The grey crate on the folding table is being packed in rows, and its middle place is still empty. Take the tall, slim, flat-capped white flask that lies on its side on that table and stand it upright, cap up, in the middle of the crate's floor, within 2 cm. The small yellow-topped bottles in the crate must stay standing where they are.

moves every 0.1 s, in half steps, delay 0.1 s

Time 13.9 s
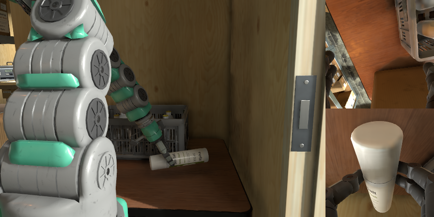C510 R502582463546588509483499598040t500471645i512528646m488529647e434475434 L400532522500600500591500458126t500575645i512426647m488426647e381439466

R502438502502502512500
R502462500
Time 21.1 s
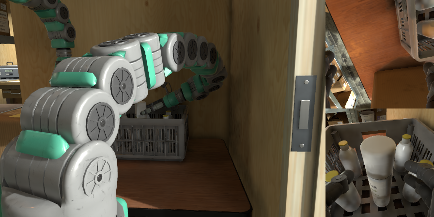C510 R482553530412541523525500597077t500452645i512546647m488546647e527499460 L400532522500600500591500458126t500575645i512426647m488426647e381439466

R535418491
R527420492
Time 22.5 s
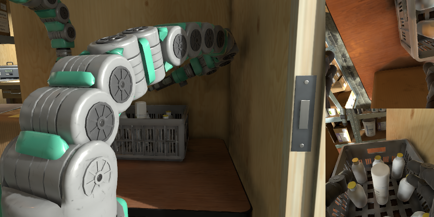C510 R490529528412541523525500597081t500450645i512548647m488549647e531487454 L400532522500600500591500458126t500575645i512426647m488426647e381439466

hold
hold
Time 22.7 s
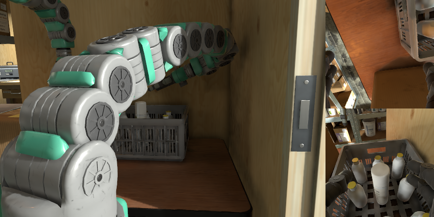C510 R490529528412541523525500597081t500450645i512548647m488549647e531487454 L400532522500600500591500458126t500575645i512426647m488426647e381439466

done
